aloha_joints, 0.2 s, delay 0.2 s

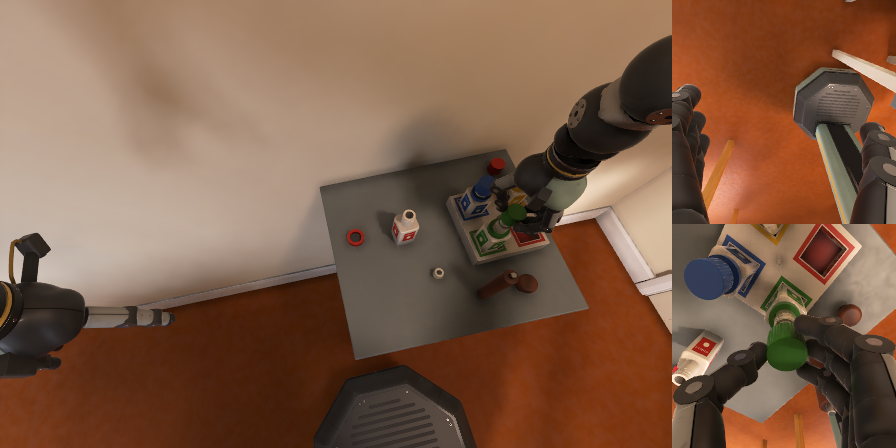R joints 129 46 -132 116 -68 18 -67, 481 -274 178, 0 0 -100, -75 -66 0, 28, tips 0 -21 145, 23 17 146, 0 24 147, -23 17 146. L joints -10 132 15 123 -65 34 -130, 411 380 277, 0 0 -100, 0 -100 0, 126, tips 0 76 145, 23 -74 147, 0 -74 147, -23 -74 147. Torso joints 693. Base. Camera 295 65 707, 41 -4 -91, -22 -97 -6
[-0.175, 2.299, 0.255, 2.152, -1.140, 0.591, -2.265, 1.00, 0.000, 0.076, 0.145, 0.023, -0.074, 0.147, 0.000, -0.074, 0.147, -0.023, -0.074, 0.147, 2.255, 0.807, -2.297, 2.023, -1.189, 0.322, -1.177, 0.22, 0.000, -0.021, 0.145, 0.023, 0.017, 0.146, 0.000, 0.024, 0.147, -0.023, 0.017, 0.146, 0.693, 0.000, 0.000, 0.000]

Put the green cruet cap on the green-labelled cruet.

[-0.175, 2.299, 0.255, 2.151, -1.140, 0.592, -2.265, 1.00, 0.000, 0.076, 0.145, 0.023, -0.074, 0.147, 0.000, -0.074, 0.147, -0.023, -0.074, 0.147, 2.203, 0.826, -2.249, 2.017, -1.219, 0.293, -1.185, 0.11, 0.000, -0.015, 0.143, 0.023, 0.018, 0.146, 0.000, 0.013, 0.144, -0.023, 0.018, 0.146, 0.692, 0.000, 0.000, 0.000]
